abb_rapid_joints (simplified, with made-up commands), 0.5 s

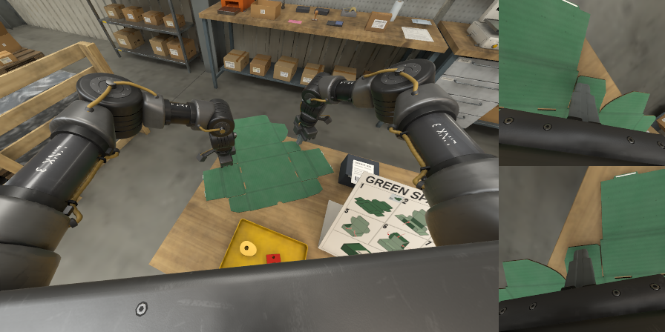R joints 90 19 -125 58 -56 15 31, 661 -290 33, 7 0 -100, -97 -22 -7, 0. L joints 88 2 -116 81 -65 -13 93, 579 60 35, 27 7 -96, 94 21 27, 0. Torso joints 793. Base. Head -5 55. Camera 123 -8 638, 57 -5 -82, -9 -100 0
T_ROB_R: MoveAbsJ [89.9,19.5,-125.5,57.6,-55.7,15.3,31.4], v10, fine, tool0;
T_ROB_R: g_MoveTo 0.0;
T_ROB_L: MoveAbsJ [88.4,1.5,-116.2,80.7,-65.4,-13.4,92.9], v10, fine, tool0;
T_ROB_L: g_MoveTo 0.0;
Set_torso [793.0];
Set_base [0.0,0.0,0.0];
Set_head [-5.1,55.0];

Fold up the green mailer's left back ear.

T_ROB_R: MoveAbsJ [90.0,21.2,-125.0,55.0,-56.8,16.7,27.3], v60, fine, tool0;
T_ROB_L: MoveAbsJ [89.9,5.8,-116.6,86.7,-65.3,-14.5,94.1], v60, fine, tool0;
T_ROB_L: g_MoveTo 0.5;
Set_base [0.1,0.0,0.0];
Set_head [-5.0,55.0];
